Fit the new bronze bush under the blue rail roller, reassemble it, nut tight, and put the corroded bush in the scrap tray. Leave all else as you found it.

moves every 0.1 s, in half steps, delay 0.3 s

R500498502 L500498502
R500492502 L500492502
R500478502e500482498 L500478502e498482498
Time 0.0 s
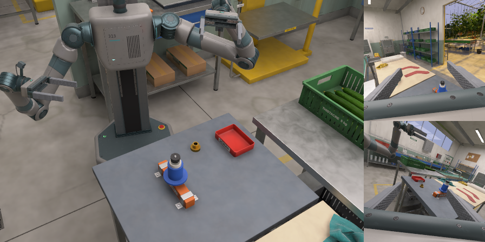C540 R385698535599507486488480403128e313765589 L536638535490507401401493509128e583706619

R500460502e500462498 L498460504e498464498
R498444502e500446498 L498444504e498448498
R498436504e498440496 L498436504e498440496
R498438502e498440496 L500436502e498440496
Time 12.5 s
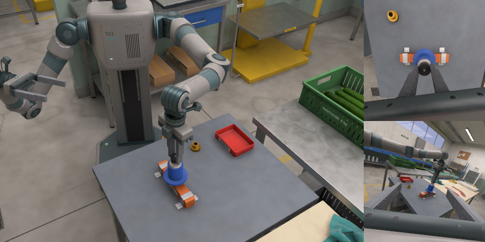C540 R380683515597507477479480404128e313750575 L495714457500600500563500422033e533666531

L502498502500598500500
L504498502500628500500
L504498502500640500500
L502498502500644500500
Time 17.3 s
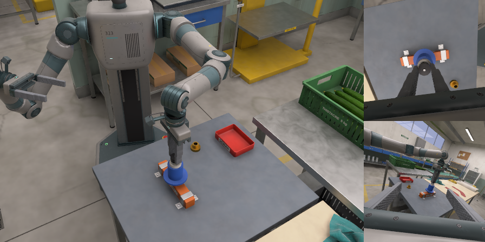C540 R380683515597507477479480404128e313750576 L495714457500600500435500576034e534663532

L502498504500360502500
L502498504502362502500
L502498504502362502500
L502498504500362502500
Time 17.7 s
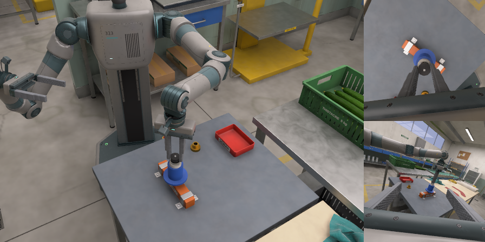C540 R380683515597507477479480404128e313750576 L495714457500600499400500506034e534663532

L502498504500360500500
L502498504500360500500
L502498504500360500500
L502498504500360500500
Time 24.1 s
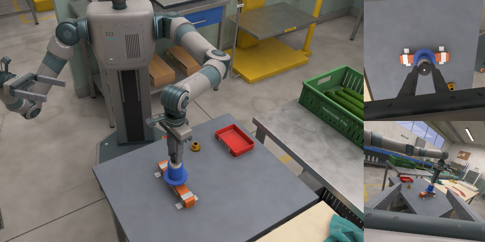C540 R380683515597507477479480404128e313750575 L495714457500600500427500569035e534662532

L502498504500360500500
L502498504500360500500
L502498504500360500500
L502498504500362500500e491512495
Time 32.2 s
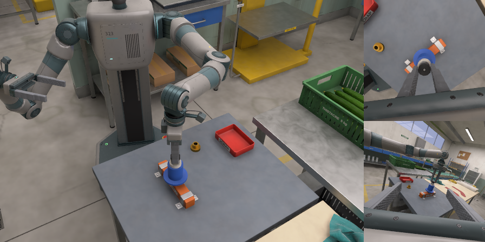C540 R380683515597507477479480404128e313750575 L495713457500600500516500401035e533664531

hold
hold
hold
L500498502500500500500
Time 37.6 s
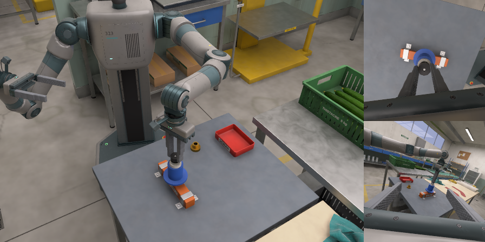C540 R380683515597507477479480404128e313750576 L495713457500600500411500546033e534662532

L502494504500354500500
L502494504500354500500
L502494504500354500500
L502494504500356500500
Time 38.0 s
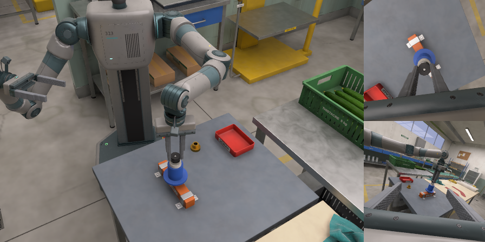C540 R380683515597507477479480404128e313750576 L495713457500600500406500465033e534663532

L502494504500356502500
L502494504500354502500
L502494504500354500500
L502494504500354500500
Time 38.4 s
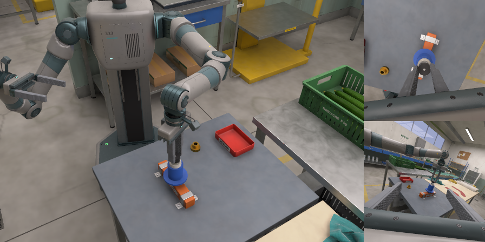C540 R380683515597507477479480404128e313750576 L495713457500600500462500407033e534663531

L502494504500362500500
L502494502500402500500
L502498502500446500500
hold
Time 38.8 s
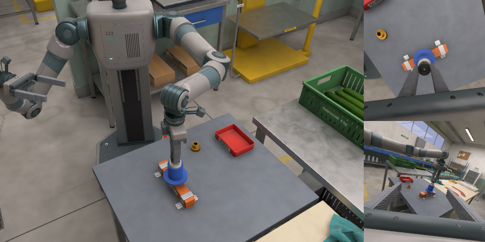C540 R380683515597507477479480404128e313750576 L495712457500600500543500410033e533663531

hold
hold
hold
R521502494503502504467 L502482502
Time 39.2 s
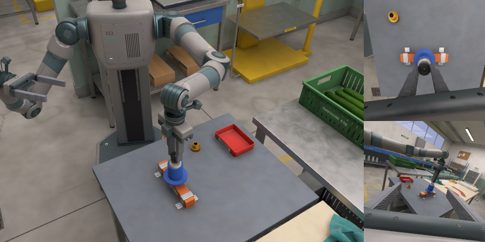C540 R380683515597507477479480404128e313750576 L495712457500600500563500422033e533664531

R542508485507504509500 L502466502
R574514471514508516500 L507454505500506502500
R599522461520510520500 L519458508500514500500e503470504
R616526453523512523500 L537480512500526500500e521478511
R625528448523516525500 L553504514500534500500
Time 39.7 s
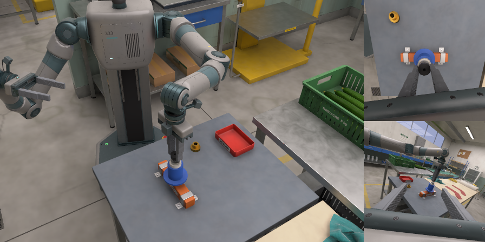C540 R384684513597510476479482404095e313748573 L495709457500600500563500422033e533661531

R627526447523518525500e539456392 L560526517500542502500
R627526447523520525500e558456384 L564540518500544502500
R627528447523520525500e579458380 L564548518500546500500
R625526446521522525500e597458383 L566554518500546500500
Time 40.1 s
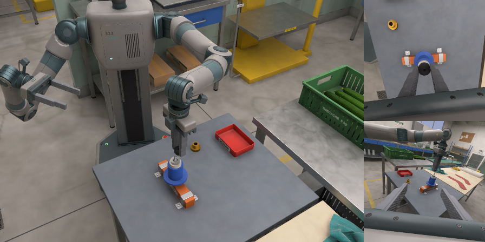C540 R403689505593526472474492404095e315742558 L501707458500600500551500414033e538659534

R625526446521524525500 L564560520500546500500
R625526446519524524500 L564566520500546500500
R625526446519526524500 L564568518500546500500
R625526446517526522500 L564572518500546500500
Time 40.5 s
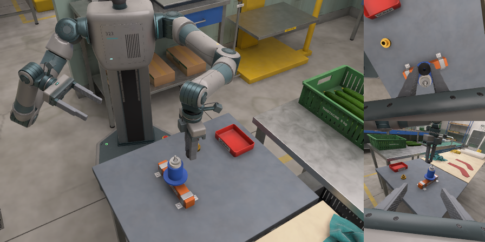C540 R426694495583545466462501407095e329735539 L513716461500600500523500403033e547665538

R623524446516528522500 L562574517500546500500
R623524446516528522500e646456441 L562574519498546500500
R623524446514530522500e633444445 L562574517498546500500
R623524448514530522500e621430450 L562576517498546500500
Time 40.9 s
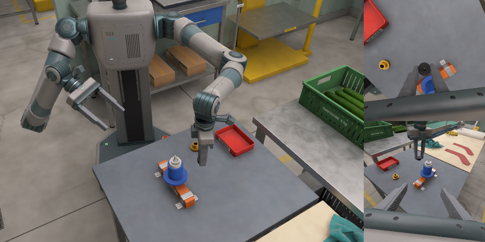C540 R447699485571559461449505414095e350727525 L524729464500600501496501400033e554671543

R621524448512532522500e609414450 L551582514500538500500
R619526446510532519500e608412458 L535584512500528500500
R611534445508530517500e606426472 L519572508
R603544444506526515500e591432481 L507552505
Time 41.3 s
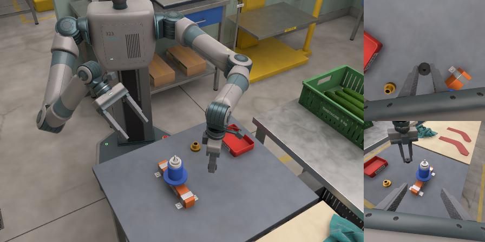C540 R465703477558569456437505423095e371716516 L533740466500600500473500404033e560678548

R585556446503518510500e573456493 L502528504
R566566450501512506500
R545564457
R530554469500504500500 L496498502500502500500
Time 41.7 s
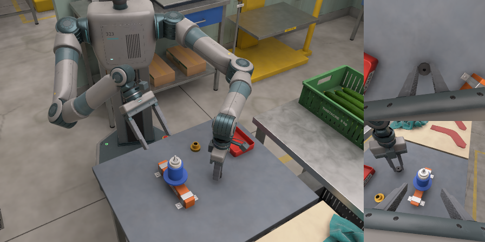C540 R484709468543577452425501434095e387704512 L537752467499600500465500406033e561683549

R516534482
hold
hold
hold
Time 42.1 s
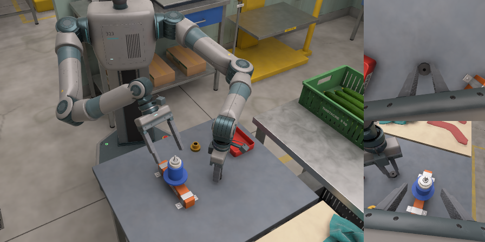C540 R492719461539578451422500438095e392705513 L537753467499600500464500407033e560683549

hold
hold
hold
R496496503 L494496501
R496494503
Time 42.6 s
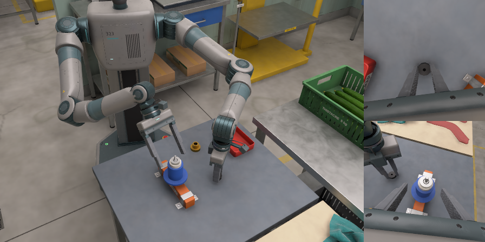C540 R493720460539578450422500438095e392706513 L537753467499600500464500407033e560683549

hold
hold
hold
R503512494500500500485 L498498502500500498527
R510530485
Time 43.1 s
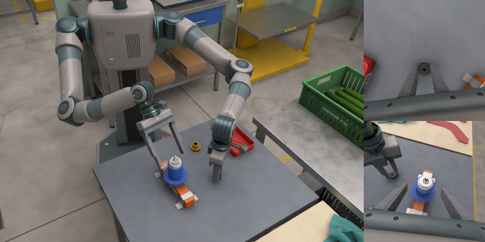C540 R492720461539577451422500438095e392706513 L536753467499600500464500407033e560683549

R519550476
R524560469
R523556473
R517546478
R510526487
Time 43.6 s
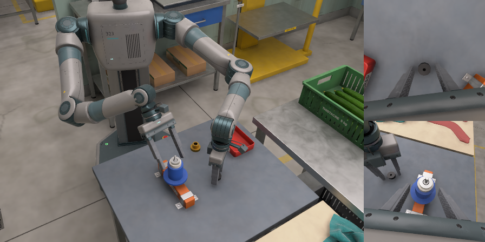C540 R495727457539578451422500438080e394707514 L536753467500600500464500407060e560683549

hold
hold
hold
R498498502500500500468
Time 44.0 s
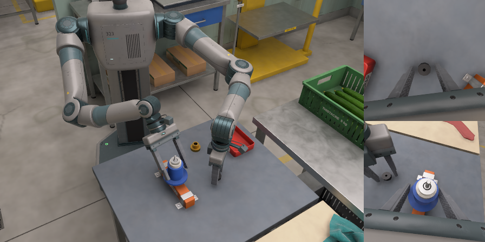C540 R498733454539578451422500438080e396709515 L536753467500600500464500407060e560683549

hold
hold
hold
hold
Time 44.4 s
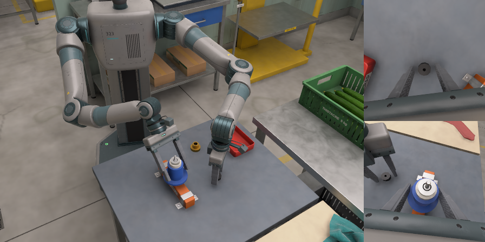C540 R498733454539578451422500438057e396709515 L536753467500600500464500407060e560683549

hold
R498484502 L498496502
R498468502
R498452502
R498442504
R498434504
R498426504
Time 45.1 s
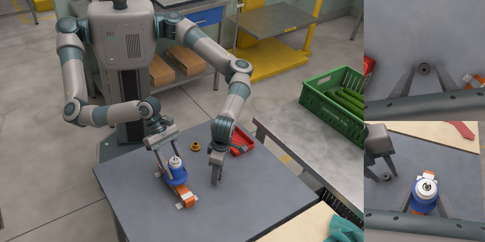C540 R498731454539578451422500438057e397707515 L536753467500600500464500407060e560683549

R498412502
R498404502 L498494502
R498404502 L498478504
R496412500 L496458503498500500505
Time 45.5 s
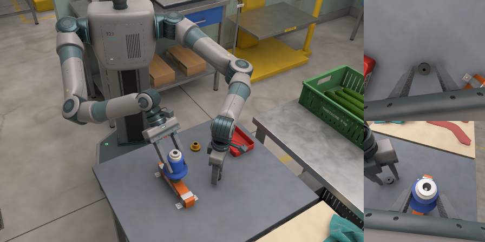C540 R498721454539578451422500438057e398701512 L536753467500600500464500407060e560683549

R486426484500504500500e511456493 L488432503494508499500
R470442464500506500500 L477418503490516501500
R451464436500510498500 L463424504486528498500
R436482414498514498500 L455440505482534498500
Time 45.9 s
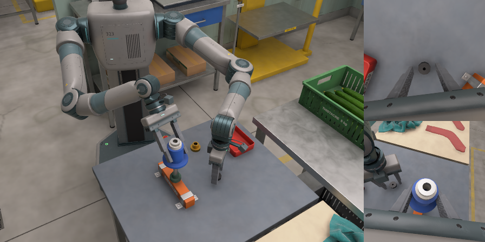C540 R498706453539578451422500438057e400691510 L536749467500600500464500407065e561680549

R425494400498516498500 L449454506480540496500
R424498396498516500500 L449460506480540496500
R424498396498516500500 L449460506479540493500
R423498398498516500500 L449460506479540493500
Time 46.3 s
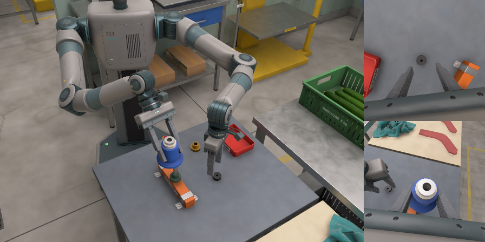C540 R489701440536578448418500443057e397687509 L529737467500599490447492415065e564676552

R427496403498516500500 L447462506479540491500
R432496411498514500500 L447462506479540489500
R446498429500512500500 L447462506479540489500
R460496451498510500500 L447460506479540487500
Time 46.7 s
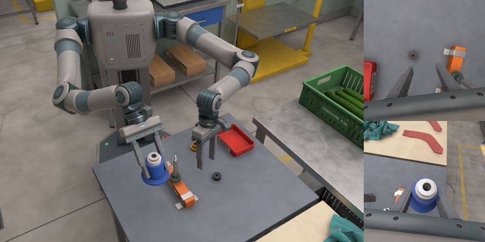C540 R478701425532578446413500450057e394682507 L522732468501598479431485429065e567674554

R477496473 L449460506479538487500
L447460506480538485500
L447460506480538485500
R498496504500500500500 L447460506480538483500
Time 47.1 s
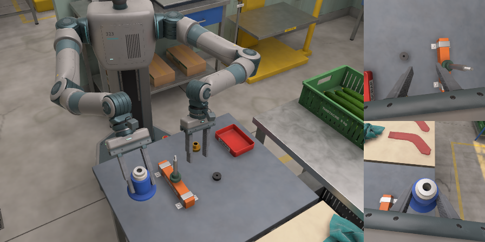C540 R470701413528578444410500456057e394679507 L514726468501594467416483449065e568673555

R498496504 L447460506480536482500
L447462504480536482500e491480489
L448468500480536480500
L450480494480534480500
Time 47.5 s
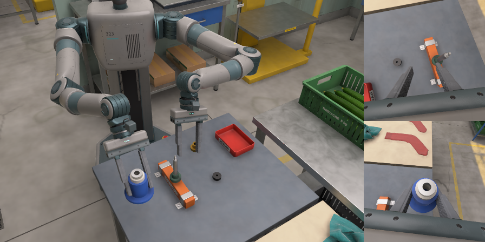C540 R469701412527578443410500457057e394678507 L505719469501589455405488473065e567670555

L460514479484526482500
L472544464487518488500
L482558464493510493500
L492552469
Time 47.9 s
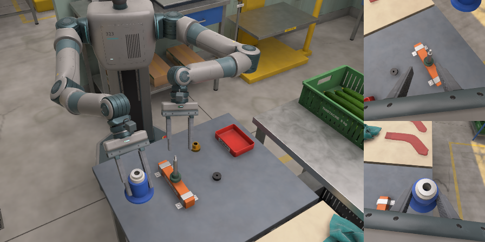C540 R469701412527578443410500457057e394678507 L498715468501584446400496491065e565668553

L496530481
hold
hold
hold
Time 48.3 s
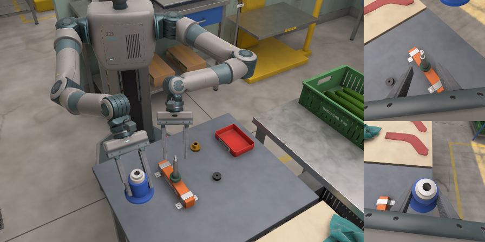C540 R469702412527578443410500457057e394678507 L495724462502582442400500497065e563674550

hold
L498510496500500500491
L499526488
L499544478
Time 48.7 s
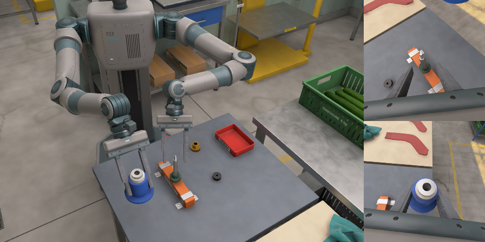C540 R469701412527578443410500457057e394678507 L495725462501582442400500497065e563674550

L499552472
L499550472
L499540478e489518493
L497524488e493510495
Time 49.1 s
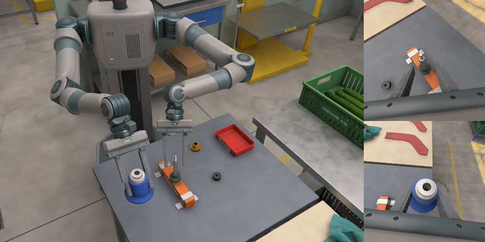C540 R469701412527578443410500457057e394678507 L495731458501582442400500497056e561678549

hold
hold
hold
L498496502500500500462
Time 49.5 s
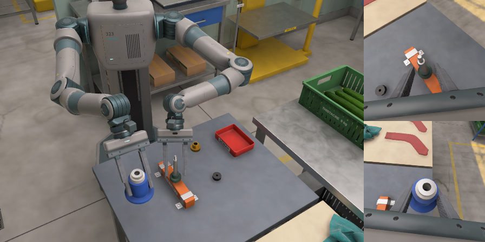C540 R469701412527578443410500457057e394678507 L495737455501582442400500497056e560680549

hold
hold
hold
hold
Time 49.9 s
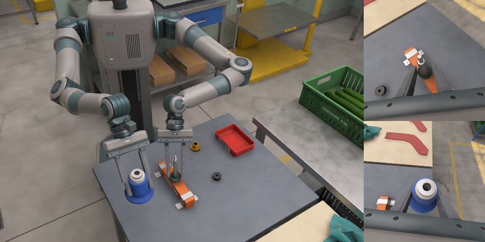C540 R469701412527578443410500457057e394678507 L495737455501582442400500497026e560680549

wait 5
L498474504
L498450504
L498420504
L498402504
L498392502
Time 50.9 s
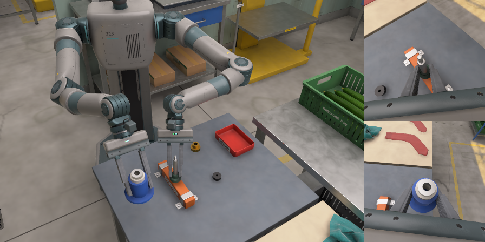C540 R469701412527578443410500457057e394678507 L495735455501582442400500497026e560678548

L498390502
L498394502e495442495
L500400504
L503408508
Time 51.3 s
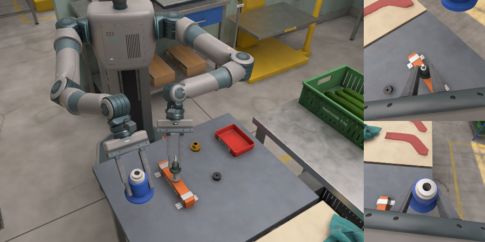C540 R469701412527578443410500457057e394678507 L495720455501582442400500497026e560670548

L508422517
L527468542500494500500
L545520566500490500500
L557570579500488500500
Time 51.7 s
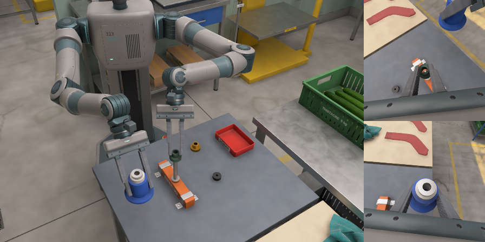C540 R469701412527578443410500457057e394678507 L496704456501582442400500497026e560661548

L557596577500490500500
Re506496501 L550612570500490500500e548560552
L541620563500492500500e539564547
Re510500503 L534624556502492498500e533564540
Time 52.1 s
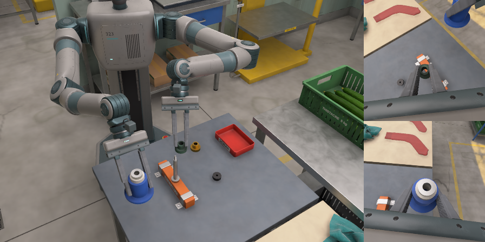C540 R469701412527578443410500457057e394678507 L504710467504581442400499492026e569666556

L530624550502494498500e528564540
L524618537502494500500e517564530
L515608526500496500500e508560521
L506586515e501546510
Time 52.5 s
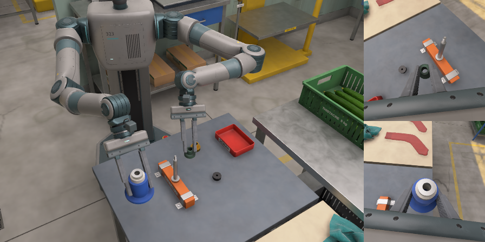C540 R469701412527578443410500457057e394678507 L510728475507582443401500487026e575676564

L501560508
L500530504
L498512504
hold
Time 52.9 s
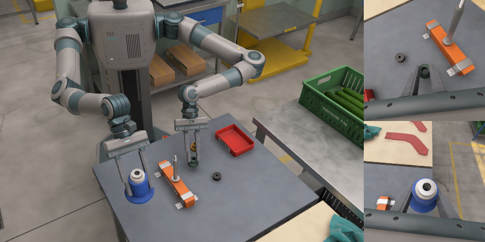C540 R469702412527578443410500457057e394679507 L513747479508582443401500485026e576685567

hold
hold
L498496502500500500530
hold
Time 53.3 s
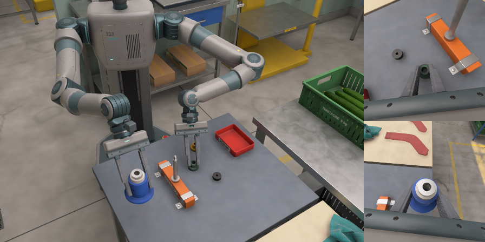C540 R469701412527578443410500457057e394679507 L513749479508582443401500485026e576686567

hold
hold
L497490506
L497476512
L495456526498500500514
